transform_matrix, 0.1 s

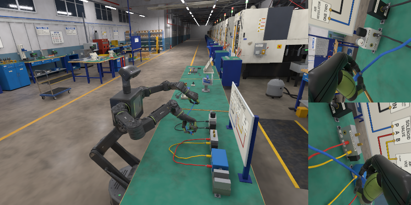R 548 -249 138, 21 -47 -86, 92 39 1, 3, tips 17 33 107, 18 58 107, 7 45 63, -10 43 56, -22 42 51. L 549 262 143, 21 46 -86, -92 39 -2, 3, tips 18 -34 106, 18 -59 107, 7 -45 63, -10 -43 56, -22 -42 51. Base. Camera 592 -1250 743, -25 90 -36, 97 25 -5
right matrix: -0.327 0.922 0.206 0.548 0.795 0.387 -0.467 -0.249 -0.510 0.011 -0.860 0.138; gripper: 0.003; thumb: 0.017 0.033 0.107; index: 0.018 0.058 0.107; middle: 0.007 0.045 0.063; ring: -0.010 0.043 0.056; little: -0.022 0.042 0.051
left matrix: -0.326 -0.922 0.212 0.549 -0.798 0.388 0.461 0.262 -0.507 -0.019 -0.862 0.143; gripper: 0.003; thumb: 0.018 -0.034 0.106; index: 0.018 -0.059 0.107; middle: 0.007 -0.045 0.063; ring: -0.010 -0.043 0.056; little: -0.022 -0.042 0.051
base: 0.000 0.000 0.000

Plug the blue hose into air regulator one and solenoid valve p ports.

right matrix: -0.446 0.849 0.283 0.550 0.747 0.527 -0.404 -0.229 -0.492 0.031 -0.870 0.136; gripper: 0.000; thumb: 0.017 0.038 0.105; index: 0.019 0.052 0.103; ring: -0.011 0.043 0.056
left matrix: -0.440 -0.851 0.287 0.550 -0.752 0.524 0.400 0.251 -0.491 -0.040 -0.870 0.142; gripper: 0.000; thumb: 0.017 -0.038 0.104; index: 0.019 -0.053 0.104; ring: -0.011 -0.043 0.055; little: -0.021 -0.041 0.051
